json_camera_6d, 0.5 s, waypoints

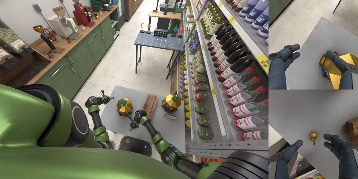R 5 371 900, 0 54 84, 71 -59 38, 54, tips 0 -36 145, 12 35 147, -12 35 147. L -263 90 889, -9 3 100, 98 -18 9, 69, tips 0 44 145, 12 -43 147, -12 -43 146. Base. Camera 1006, 0 -54 -84
{"right": {"position": [0.005, 0.371, 0.900], "rotation": [-0.708, -0.593, 0.384, 0.706, -0.595, 0.384], "gripper": 0.054, "thumb": [0.000, -0.036, 0.145], "index": [0.012, 0.035, 0.147], "middle": [-0.012, 0.035, 0.147]}, "left": {"position": [-0.263, 0.090, 0.889], "rotation": [-0.178, -0.984, 0.013, 0.980, -0.176, 0.090], "gripper": 0.069, "thumb": [0.000, 0.044, 0.145], "index": [0.012, -0.043, 0.147], "middle": [-0.012, -0.043, 0.146]}, "base": [0.000, 0.000, 0.000]}

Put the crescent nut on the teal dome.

{"right": {"position": [0.001, 0.390, 0.926], "rotation": [-0.708, -0.593, 0.384, 0.706, -0.595, 0.384], "gripper": 0.019, "thumb": [0.000, -0.019, 0.142], "index": [0.012, 0.021, 0.145], "middle": [-0.012, 0.021, 0.145]}, "left": {"position": [-0.263, 0.090, 0.889], "rotation": [-0.178, -0.984, 0.014, 0.980, -0.176, 0.090], "gripper": 0.070, "thumb": [0.000, 0.044, 0.145], "index": [0.012, -0.043, 0.147], "middle": [-0.012, -0.043, 0.146]}, "base": [0.000, 0.000, 0.000]}
